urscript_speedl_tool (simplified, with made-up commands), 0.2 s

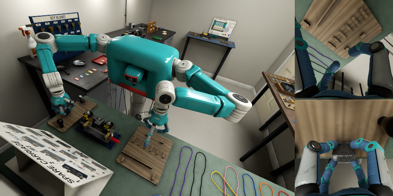R -401 617 548, 1 100 0, -94 1 -33, 38, tips 0 -25 123, 26 0 123, 0 26 123, -25 0 123. L 100 491 370, 0 100 -1, -90 0 44, 27, tips 0 20 111, 95 0 110, 0 -20 111, -96 0 109. Base. Camera 661, 9 64 76, 99 -14 0

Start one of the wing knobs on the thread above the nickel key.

right: speedl(in_tool([0.001, -0.003, 0.005, 0.00, 0.00, 0.00]), a=5)
right: rq_move(194)
right: set_thumb([0.000, 0.025, -0.003])
right: set_index([-0.022, 0.000, -0.001])
right: set_middle([0.000, -0.024, 0.000])
right: set_ring([0.022, 0.000, -0.001])
left: speedl(in_tool([0.000, 0.000, 0.000, 0.00, 0.00, 0.00]), a=5)
left: rq_move(201)
left: set_thumb([0.000, 0.000, 0.000])
left: set_index([0.000, 0.000, 0.000])
left: set_middle([0.000, 0.000, 0.000])
left: set_ring([0.000, 0.000, 0.000])
set_base([0.000, 0.000, 0.00])
